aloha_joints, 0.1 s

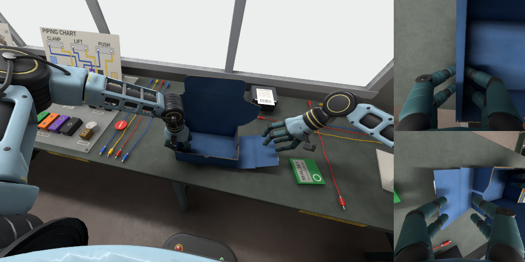R joints 75 57 -84 93 107 -69 -63, 497 -188 105, -2 48 -88, -5 87 48, 44, tips 18 -30 131, 19 30 131, -19 30 131, -19 -30 131. L joints 103 36 -126 106 -91 59 -19, 456 152 40, 7 1 -100, 5 -100 -1, 4, tips 18 11 128, 19 -10 129, -19 -10 129, -19 10 128. Torso joints 665. Base. Head 11 52. Camera 127 14 579, 61 12 -78, 20 -98 0
[1.799, 0.630, -2.197, 1.846, -1.596, 1.036, -0.335, 0.04, 0.018, 0.011, 0.128, 0.019, -0.010, 0.129, -0.019, -0.010, 0.129, -0.019, 0.010, 0.128, 1.316, 0.990, -1.460, 1.621, 1.870, -1.213, -1.097, 0.39, 0.018, -0.030, 0.131, 0.019, 0.030, 0.131, -0.019, 0.030, 0.131, -0.019, -0.030, 0.131, 0.665, 0.000, 0.000, 0.000, 0.196, 0.900]

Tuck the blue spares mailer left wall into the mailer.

[1.801, 0.693, -2.212, 1.840, -1.598, 1.036, -0.401, 0.00, 0.018, 0.004, 0.126, 0.019, 0.002, 0.124, -0.019, 0.001, 0.124, -0.019, 0.000, 0.123, 1.214, 1.034, -1.424, 1.490, 2.002, -1.199, -1.333, 0.39, 0.018, -0.030, 0.131, 0.019, 0.030, 0.131, -0.019, 0.029, 0.131, -0.019, -0.029, 0.131, 0.665, 0.000, 0.000, 0.000, 0.196, 0.900]
